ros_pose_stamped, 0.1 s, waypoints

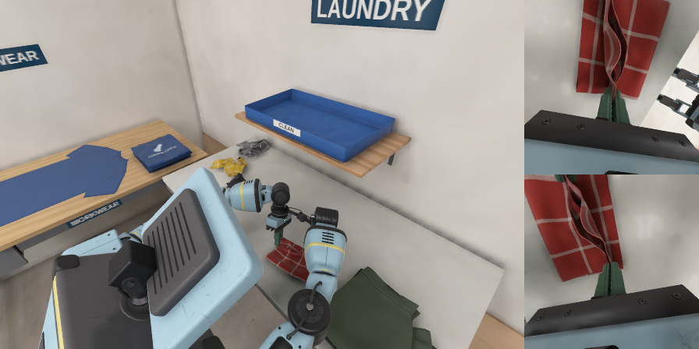R 671 -10 47, 2 14 -99, 95 30 6, 2. L 602 121 39, -26 -20 -94, -92 -24 30, 3. Base. Camera 182 -385 860, 47 65 -59, 79 -62 -6
right_pose: {position: {x: 0.6705, y: -0.0104, z: 0.0467}, orientation: {x: -0.590, y: -0.804, z: -0.062, w: 0.034}}
right_gripper: {position: 0.0019}
left_pose: {position: {x: 0.6017, y: 0.1213, z: 0.0390}, orientation: {x: 0.788, y: -0.593, z: -0.043, w: 0.161}}
left_gripper: {position: 0.0034}
base: {forward: 0.0000, left: 0.0000, turn_left: 0.000}

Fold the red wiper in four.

right_pose: {position: {x: 0.6574, y: -0.0186, z: 0.0459}, orientation: {x: -0.591, y: -0.803, z: -0.065, w: 0.034}}
right_gripper: {position: 0.0010}
left_pose: {position: {x: 0.5897, y: 0.1139, z: 0.0395}, orientation: {x: 0.788, y: -0.592, z: -0.041, w: 0.164}}
left_gripper: {position: 0.0000}
base: {forward: 0.0120, left: 0.0040, turn_left: 0.004}
